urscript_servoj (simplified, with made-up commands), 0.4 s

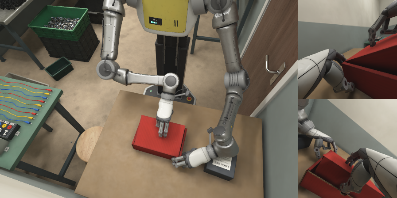R joints 50 10 -82 99 -5 -96 95, 569 116 958, 30 0 -95, 95 -2 30, 66, tips 12 11 134, 26 93 135, 7 94 135, -11 44 71. L joints 23 29 -10 80 86 -59 -33, 671 211 888, -1 -58 -82, -75 55 -37, 54, tips 13 -15 134, 25 -86 136, 7 -86 135, -11 -44 72. Torso joints 846. Base. Camera 925 203 1808, -49 -21 -84, -28 96 -7
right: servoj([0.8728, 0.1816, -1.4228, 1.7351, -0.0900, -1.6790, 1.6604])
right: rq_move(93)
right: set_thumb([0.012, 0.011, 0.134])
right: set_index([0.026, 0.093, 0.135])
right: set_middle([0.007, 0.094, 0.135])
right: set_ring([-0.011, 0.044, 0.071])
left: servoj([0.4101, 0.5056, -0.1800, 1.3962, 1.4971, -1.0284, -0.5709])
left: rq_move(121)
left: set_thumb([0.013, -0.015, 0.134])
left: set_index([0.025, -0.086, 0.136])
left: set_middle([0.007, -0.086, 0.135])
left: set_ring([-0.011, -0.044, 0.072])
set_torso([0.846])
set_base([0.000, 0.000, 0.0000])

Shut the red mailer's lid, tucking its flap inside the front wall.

right: servoj([0.8570, 0.1781, -1.3683, 1.7897, 0.0188, -1.7262, 1.6140])
right: rq_move(138)
right: set_thumb([0.013, 0.016, 0.135])
right: set_index([0.025, 0.090, 0.135])
right: set_middle([0.007, 0.090, 0.135])
right: set_ring([-0.011, 0.044, 0.070])
left: servoj([0.4091, 0.5070, -0.1794, 1.3984, 1.4982, -1.0301, -0.5722])
left: rq_move(124)
left: set_index([0.026, -0.084, 0.136])
left: set_ring([-0.011, -0.044, 0.071])
set_torso([0.845])
set_base([0.000, 0.000, 0.0001])
